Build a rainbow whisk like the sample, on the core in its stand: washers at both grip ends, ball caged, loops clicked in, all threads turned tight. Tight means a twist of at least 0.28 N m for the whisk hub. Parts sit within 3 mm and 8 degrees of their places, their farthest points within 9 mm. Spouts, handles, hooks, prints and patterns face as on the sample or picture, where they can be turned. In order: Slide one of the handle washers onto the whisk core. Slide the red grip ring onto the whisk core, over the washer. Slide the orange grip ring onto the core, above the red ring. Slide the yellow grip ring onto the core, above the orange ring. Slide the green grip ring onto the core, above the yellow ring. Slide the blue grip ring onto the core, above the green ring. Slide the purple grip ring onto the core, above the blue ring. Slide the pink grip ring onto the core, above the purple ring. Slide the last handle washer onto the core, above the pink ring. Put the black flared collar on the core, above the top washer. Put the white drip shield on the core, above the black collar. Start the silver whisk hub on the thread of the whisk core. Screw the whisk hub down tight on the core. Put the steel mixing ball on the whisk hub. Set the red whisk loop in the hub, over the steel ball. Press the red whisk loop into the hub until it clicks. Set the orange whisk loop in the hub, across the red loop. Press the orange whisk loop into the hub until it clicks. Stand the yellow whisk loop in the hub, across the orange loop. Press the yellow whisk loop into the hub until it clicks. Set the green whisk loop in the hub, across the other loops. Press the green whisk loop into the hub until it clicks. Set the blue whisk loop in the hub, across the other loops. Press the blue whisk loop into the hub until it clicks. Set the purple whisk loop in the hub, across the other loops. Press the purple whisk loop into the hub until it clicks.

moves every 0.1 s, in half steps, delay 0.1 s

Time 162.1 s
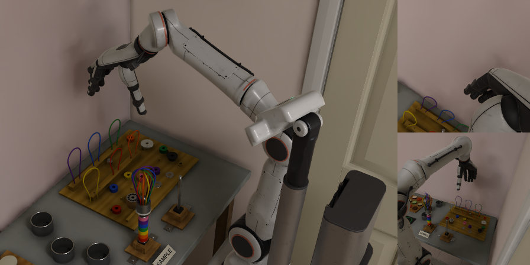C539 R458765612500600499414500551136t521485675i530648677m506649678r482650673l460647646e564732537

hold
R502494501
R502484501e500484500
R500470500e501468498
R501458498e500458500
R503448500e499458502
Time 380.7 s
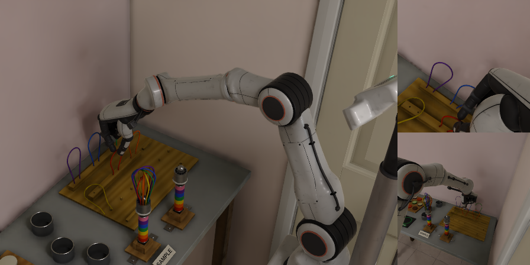C539 R456818622499600499414500551000t521553676i523579678m509562606r486557594l469555585e561713550

Ri500496500
Rt500504500i501495500
Rt500502499i500497499m500500499l501500499
Rt501504498i501496498m500500495r500500496l501501497
R503496500l501501496
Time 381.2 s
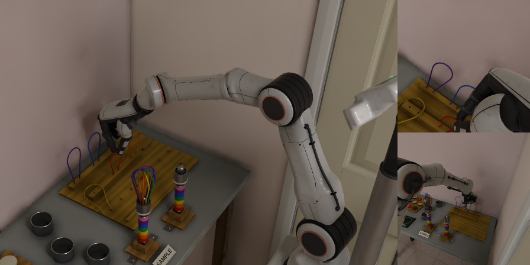C539 R456818622499600499414500551000t521555677i523576679m509562605r486557593l470555584e561713550

R503486500t501506499i501494499m500500495r500500496
R504468498t500506499i501494499m500500496r500500496l500501496
R505450497m500500496r500500496
R515436489m500500496r500501496l500501497
R531420473500502497500
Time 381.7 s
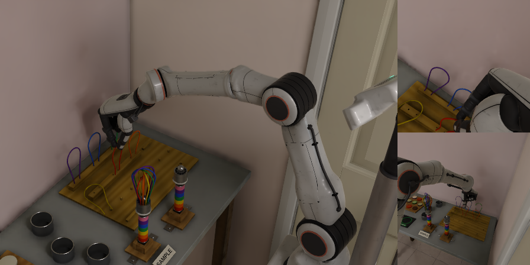C539 R457811621499600500414499551000t521556677i523576679m509562597r486557586l470557578e563712548

R549414458500506497500
R558420447498506499500m500500498r499502498l500500499
R565426442497506497500
R569430441497506495500
R570434439497506495500
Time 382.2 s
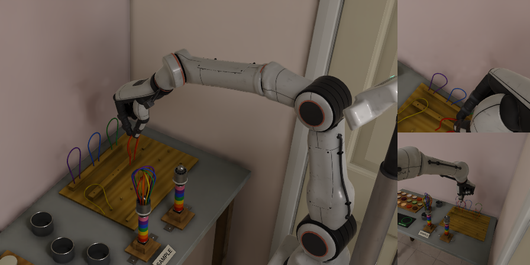C539 R470790609500600499417500555000t521556677i524576679m509562594r486559584l469558576e579704535

R572436440497506495500
R573436439497506495500
R575438437497508495500
R573444439495508493500
R573452442495506493500
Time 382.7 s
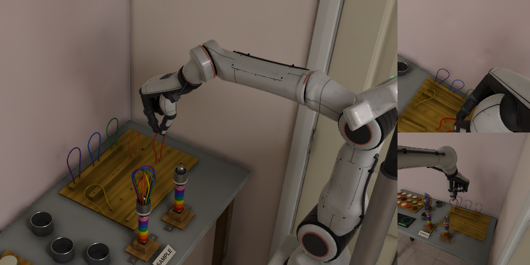C539 R490773592502600498421502561000t521556677i524576679m509562594r486559584l469558576e600702518

R567464449497504495500
R552478463497504495500
R532492478
R513500490
R504500498497500497500t502505499
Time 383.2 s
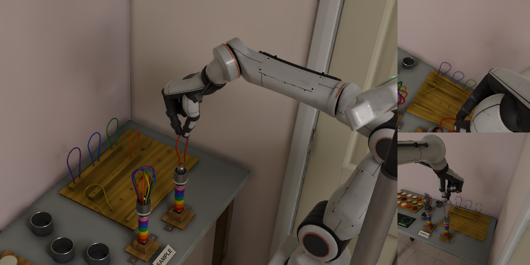C539 R504766582504600496423505564000t521556677i524576679m509562594r486559583l469558576e614705508

hold
hold
R500500500500502500500
hold
R500500500503504503500
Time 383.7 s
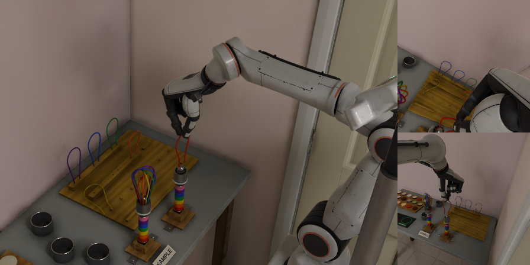C539 R504766582504600495424506564000t522556677i524576679m509562594r486559583l469558576e614705508

R502500501505506504500
R503500500503506503500
R502500501502504501500
R502500501502502501500
hold
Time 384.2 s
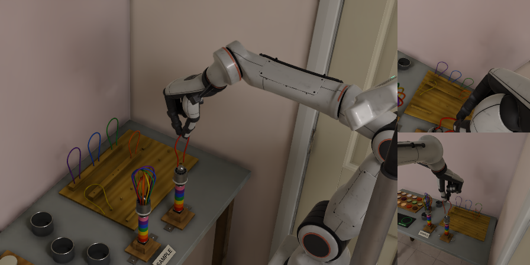C539 R504766582502600498426503567000t522556677i524576679m509562594r486559583l469558576e615705508

hold
R500502500498496499500
R500504503498494499500
R500510503498496499500
R502516501
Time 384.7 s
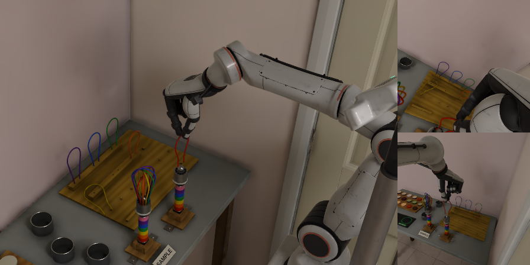C539 R504767583503600498425504566000t522556677i524576679m509562594r486559583l469558576e615705507

R502522501
R502520501
R500512500
hold
hold
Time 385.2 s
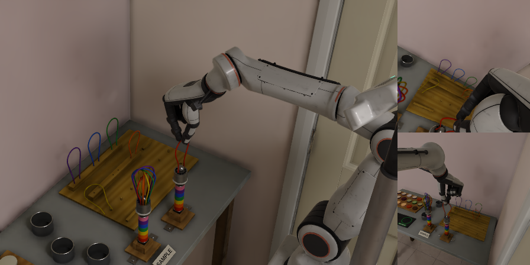C539 R504772583503600497424504565000t522556677i524576679m509562594r486559583l469558576e615705508

hold
R502500501
R502502501502498501500
R500504500
R501504498
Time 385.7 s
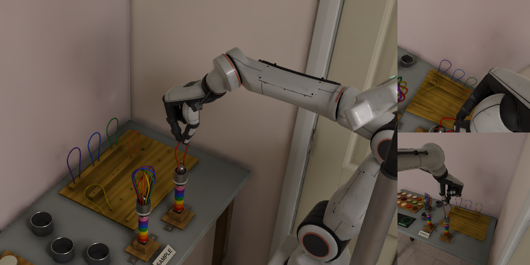C539 R504772583502600498424503565000t522556677i524576679m509562594r486559583l469558576e615705507

R502504501
R502504501
R500506500
R500508500
R502510501501500498500
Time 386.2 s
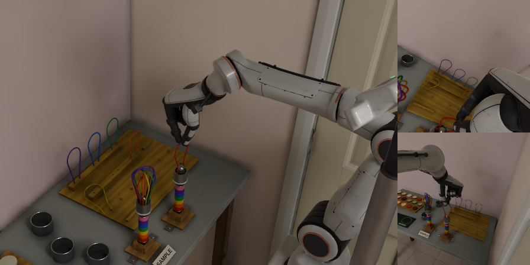C539 R504773583502600498424503565000t522556677i524576679m509562594r486559583l469558576e615705507

R502510501
R500508500
R500508500
R501506498
R503504500
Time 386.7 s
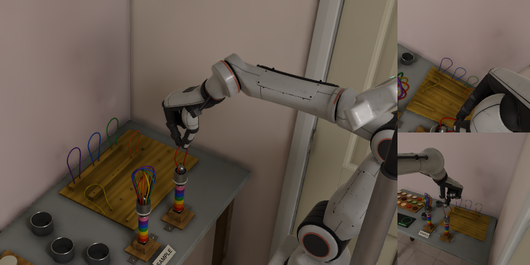C539 R504776583503600498424504565000t522556677i524576679m509562594r486559583l469558576e615705508

R502500501
hold
hold
Rt500503499i500497499
Rt500499500i500499500
Ri500501500
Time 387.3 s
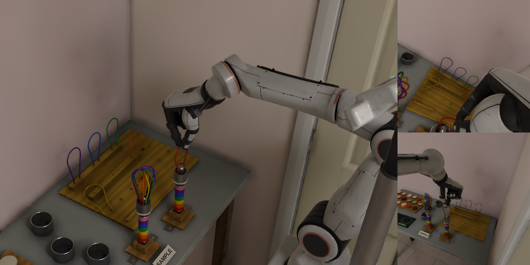C539 R504776583503600498424503565000t522556677i523576679m509562594r486559583l469558576e615705508

Rt500498500i500502500
Rt500498500i500503500
Rt501497500i500503500
Rt500496500i499506500m500500503r500499503l500500502
Rm500498505r500498507l501498505
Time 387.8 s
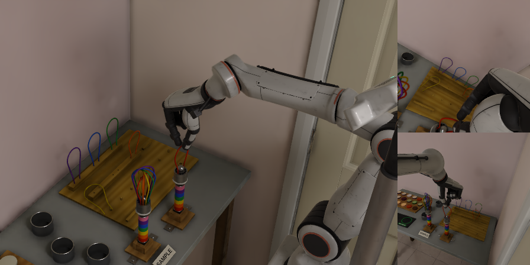C539 R504776583503600498424503565000t522552677i523579679m509562594r486559583l469558576e615705508

Rm500497506l501498505
Rm500498505r500499506l501498504
Rm500500503l501500503
Rm500501503r500500503
R500496500497500497500l500500502
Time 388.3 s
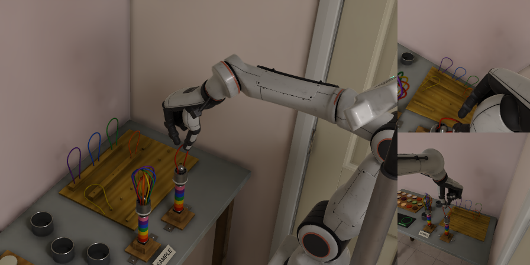C539 R504776583503600498424503565001t521549677i523584679m509560601r486557592l470555583e615705508

R497490503494500495500m500501503l500500501
R492486509488500490500
R484488518483500483500
R479496522483500483500
R480506520486500485500
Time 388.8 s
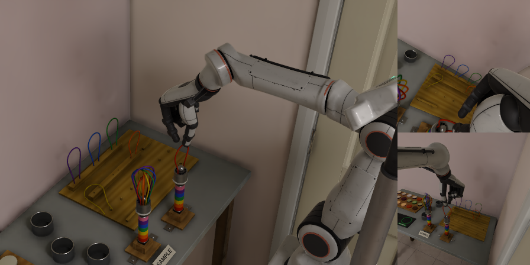C539 R502774584511599490425514564002t521549677i522584679m509561605r486557594l469555585e607703513

R490512512492500491500
R496516505
R503516500
R503516500
R503518500t500501499
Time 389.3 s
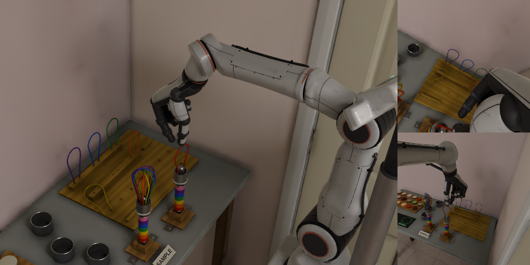C539 R500776587518597484426524563003t521549677i522584679m509561605r486557594l469555585e599702519

hold
Rt501502499
Rt502503500
hold
R504512498503500503500
R504504498505500507500
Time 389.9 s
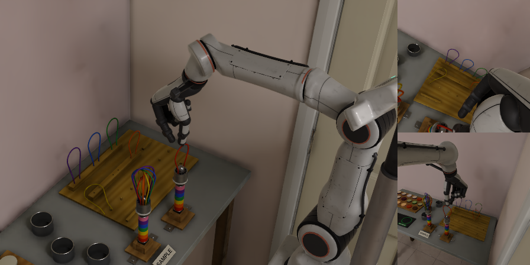C539 R500776587518597484426525563002t521549676i522584679m509561605r486557594l469555585e598702519

R507488495510500513500
R507468495517500520500t501502500
R504460501519500521500t500501500
R497472513516498519500t500499500
R484504537511496512500t499498500
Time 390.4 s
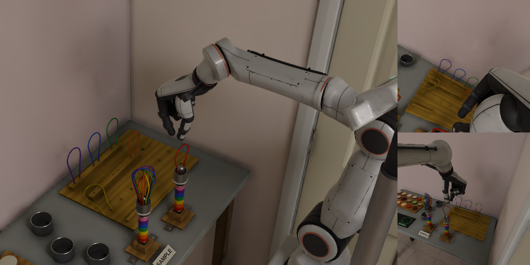C539 R500771587505600495424507564000t522551676i522584679m509561605r486557594l469555585e607703512

R472532560506494508500
R462552578503494505500
R461560583500494503500
R461564583502494501500
R460564581502492501500
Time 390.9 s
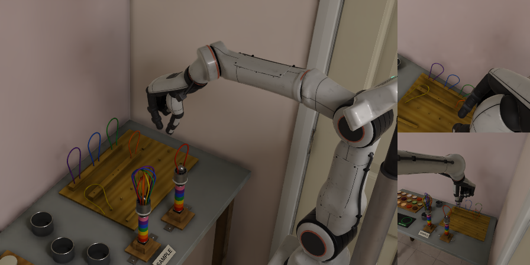C539 R490781605501600498420502560002t521549676i522584679m509561605r486557594l469555585e597702520

R460564581503492503500
R461564583503494503500
R461564580502494501500
R461564580500494503500
R462562578502494504500
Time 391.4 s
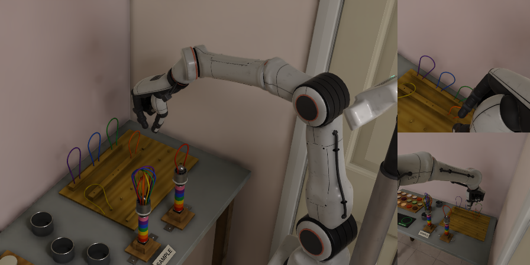C539 R479799627501600498416502554002t521549676i522584679m509561605r486557594l469555585e578705539

R463560577503494503500
R468548562503494503500
R478534544
R489516525
R496504507
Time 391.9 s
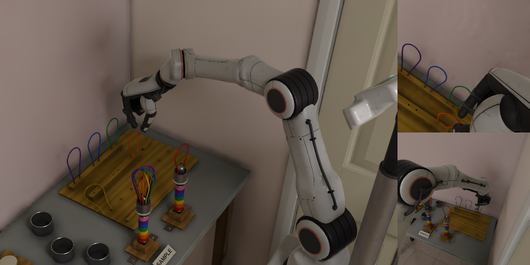C539 R471812644500600498414501551002t521549676i522584679m509561605r486557594l469555585e566714557

hold
hold
hold
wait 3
R503498497
hold
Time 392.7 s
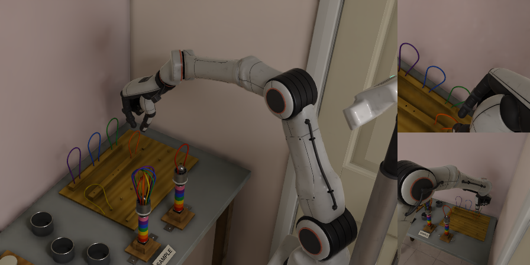C539 R470812644500600499414500551002t521549676i522584679m509561605r486557594l469555585e565715557

hold
hold
R492500494
R485502490
R487510491
R494516495
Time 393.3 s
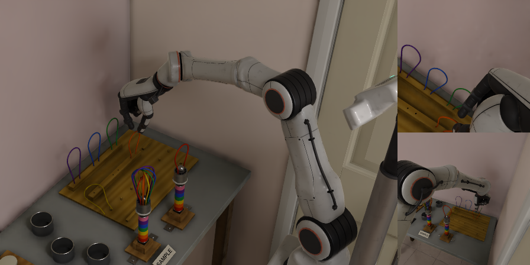C539 R468813643500600499414500551002t521549676i522584679m509561605r486557594l469555585e564715557

R500516497
R501512498t500503500i500495499
R501508498t500505500i501493499
Ri501494500
Rt500504500i501496500
